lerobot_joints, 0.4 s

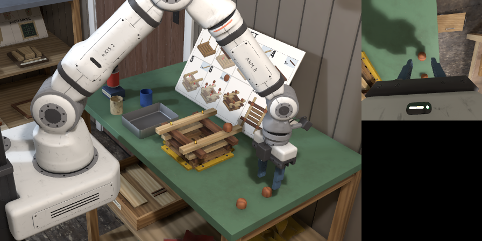R joints 40 36 105 0 39 -35, 463 -335 57, -1 0 -100, -8 -100 0, 47. Torso joints 493. Base. Camera -320 -975 828, 52 68 -53, 81 -59 3
{"j1.pos": 39.6, "j2.pos": 35.8, "j3.pos": 105.5, "j4.pos": -0.2, "j5.pos": 39.0, "j6.pos": -35.0, "grip.pos": 43, "t1.pos": 492.5, "forward.pos": 0.0, "left.pos": 0.0, "turn_left.pos": 0.0}

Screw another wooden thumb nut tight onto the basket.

{"j1.pos": 39.6, "j2.pos": 39.8, "j3.pos": 105.7, "j4.pos": -0.2, "j5.pos": 34.7, "j6.pos": -34.9, "grip.pos": 6, "t1.pos": 492.6, "forward.pos": 0.1, "left.pos": 0.0, "turn_left.pos": 0.0}
